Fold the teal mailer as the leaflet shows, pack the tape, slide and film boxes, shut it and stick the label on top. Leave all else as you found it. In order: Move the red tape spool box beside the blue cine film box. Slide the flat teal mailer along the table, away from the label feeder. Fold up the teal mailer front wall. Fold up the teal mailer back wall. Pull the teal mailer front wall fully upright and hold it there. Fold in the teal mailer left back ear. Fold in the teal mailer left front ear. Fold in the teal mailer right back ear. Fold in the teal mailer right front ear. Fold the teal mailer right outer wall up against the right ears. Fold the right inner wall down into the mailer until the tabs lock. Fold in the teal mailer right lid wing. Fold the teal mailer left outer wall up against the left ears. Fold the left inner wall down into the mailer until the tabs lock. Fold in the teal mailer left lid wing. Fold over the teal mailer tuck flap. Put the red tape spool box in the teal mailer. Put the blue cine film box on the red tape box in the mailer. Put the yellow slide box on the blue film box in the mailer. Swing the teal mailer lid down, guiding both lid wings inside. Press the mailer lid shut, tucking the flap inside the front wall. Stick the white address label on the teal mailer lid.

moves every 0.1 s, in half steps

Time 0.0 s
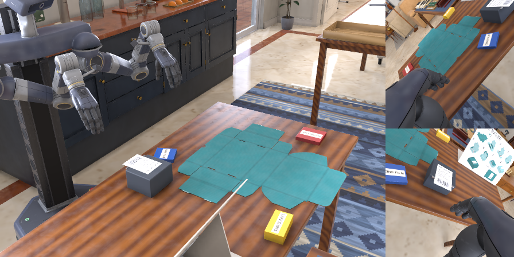C529 R402675577500600500562500422096t515488623i521606624m504606625r487607622l472604602e355676646 L464668658500600500438500578096t515512623i521394624m504394625r487393622l472396602e425676724

R499500503 L499502503
R501496502 L502498504
R502484504e507482492 L502486504e511478495
R502470504e506466493 L500470504e510462493
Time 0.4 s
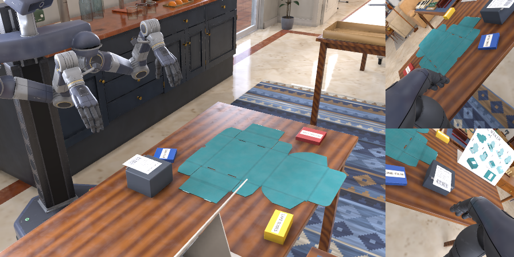C529 R402672577500600500562500422096t515488623i521606624m504606625r487607622l472604602e355675645 L464665658500600500438500578096t515512623i521394624m504394625r487393622l472396602e425674724

R500456504e507454492 L500456504e511450495
R499450503e511452491 L499450503e515446493
R499454503e508454490 L501456502e513450494
R501458502e507454492 L501460502e510452493
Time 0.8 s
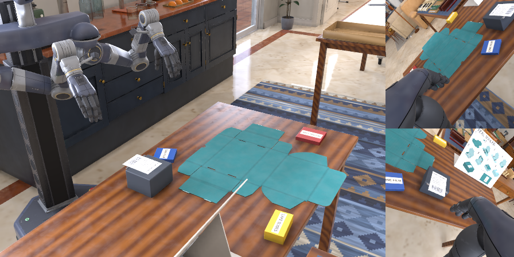C529 R402662577500600500562500422096t515488623i521606624m504606625r487607622l472604602e356665645 L464655658500600500438500578096t515512623i521394624m504394625r487393622l472396602e426664724

R502460504e506456493 L500460504e508454494
R500456504e507454492 L500458504e511452495
R500460504e507458490 L500464504e508456494
R499468503e503462492 L502470504e506460493
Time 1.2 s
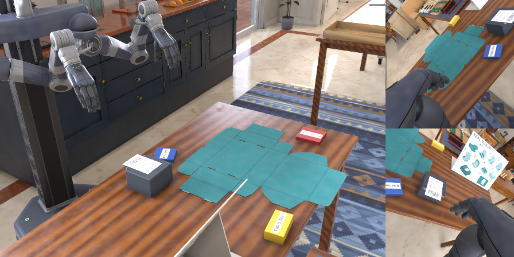C529 R402653577500600500562500422096t515488623i521606624m504606625r487607622l472604602e356656645 L464646658500600500438500578096t515512623i521394624m504394625r487393622l472396602e426655724

R501480502e501474493 L502480504e504470494
R502494504
hold
hold
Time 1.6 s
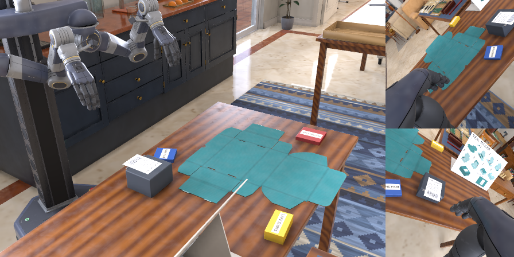C529 R402651577500600500562500422096t515488623i521606624m504606625r487607622l472604602e355653646 L464644658500600500438500578096t515512623i521394624m504394625r487393622l472396602e425652724

hold
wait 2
R503496501499500498500 L499502503
R506492495496500495500
R511484491494500492500e513504476
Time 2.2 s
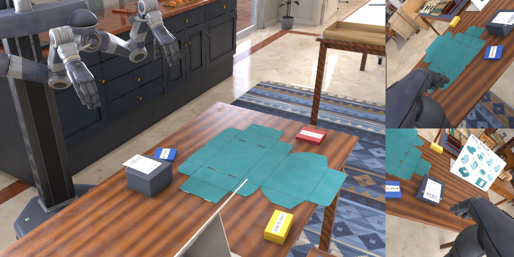C529 R402650576502600499562498422096t515488623i521606624m504606625r487607622l472604602e355652645 L464644658500600500438500578096t515512623i521394624m504394625r487393622l472396602e425652724

R517478484493500490500e516508468
R521470478490500487500e518508463
R525462473485498482500e520510456
R529456472484496479500e519514450
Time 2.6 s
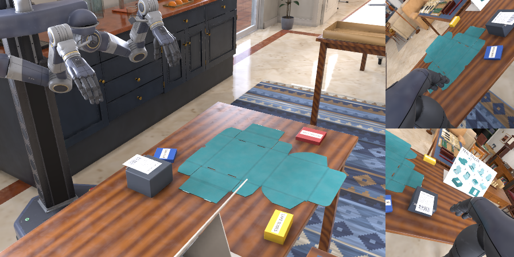C529 R407643571512599492562486423096t515488623i521606624m504606625r487607622l472604602e358655639 L464644658500600500438500578096t515512623i521394624m504394625r487393622l472396602e425652724

R531450471481496478500e520514443
R532444470479496477500e518516437
R535442471479494477500e516518429
R536440473477492478500e512518424
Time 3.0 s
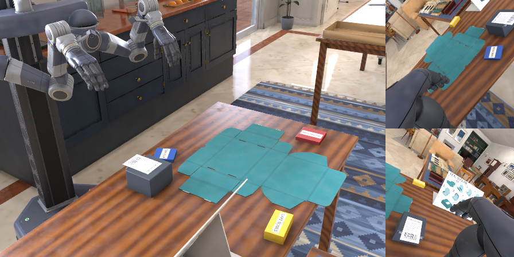C529 R414633564527594480561467428096t515488623i521606624m504606625r487607622l472604602e361658627 L464644658500600500438500578096t515512623i521394624m504394625r487393622l472396602e425652724

R536442477474488477500e508522420
R537446485475486478500e501524414
R538452492476484480500e495524410
R539462498477480482500e487526407
